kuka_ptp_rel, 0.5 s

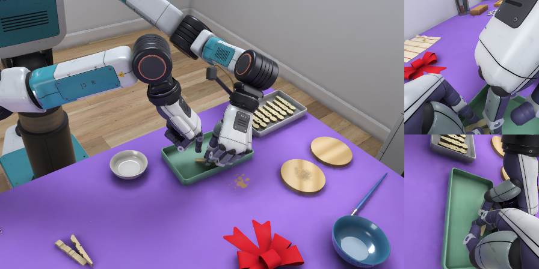R joints 79 0 -62 70 55 -89 8, 591 122 808, -16 -27 -95, 60 74 -31, 0, tips 33 78 94, 29 110 115, 5 29 74, -8 26 69, -19 28 64. L joints 61 33 -32 71 77 -80 -8, 648 184 782, -28 -30 -91, -82 56 7, 0, tips 15 -39 121, 17 -58 121, 7 -33 80, -8 -29 71, -16 -30 62. Torso joints 253. Camera 1066 -221 1357, -56 51 -66, 61 79 9

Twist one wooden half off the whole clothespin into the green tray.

R: PTP_REL {A1 -0.62, A2 0.42, A3 -0.01, A4 1.37, A5 -0.87, A6 1.13, A7 0.58}
L: PTP_REL {A1 1.96, A2 -1.10, A3 -0.32, A4 -4.47, A5 2.80, A6 -3.29, A7 -8.03}
L: GRIP(0.2)
L: SET_thumb({thumb_x -0.6, thumb_y 12.0, thumb_z 4.9})
L: SET_index({index_x -1.9, index_y -12.4, index_z 3.0})
L: SET_middle({middle_x 0.0, middle_y 1.4, middle_z -4.6})
L: SET_ring({ring_x 0.3, ring_y -0.4, ring_z -3.3})
L: SET_little({little_x -1.1, little_y -0.8, little_z -0.5})
